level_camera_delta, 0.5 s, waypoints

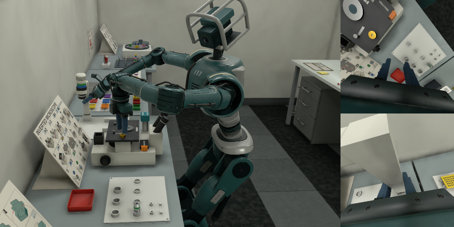R -477 715 1847, -79 61 -6, -8 0 100, 30. L -181 606 1257, 1 100 1, 57 0 -82, 36. Base. Camera 847, 1 39 92, 100 -3 0

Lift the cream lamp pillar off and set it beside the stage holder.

R501540498501500501489 L501499500500500500500 B500500500
